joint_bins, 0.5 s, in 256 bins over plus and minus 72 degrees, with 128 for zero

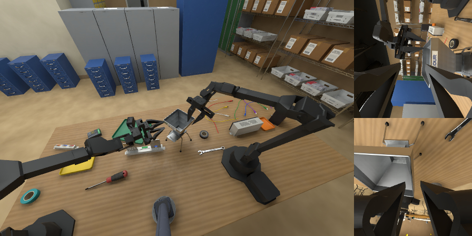R joints 26 -16 115 36 75 -105, 279 -236 219, -13 56 -82, -85 -48 -20, 26. L joints 63 16 104 150 35 -66, 282 -85 247, 19 -98 1, 3 0 -100, 42. Camera -84 -28 670, 65 -24 -72, -34 -94 0

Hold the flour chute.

136 133 134 128 114 129 99 128 128 128 128 128 128 162
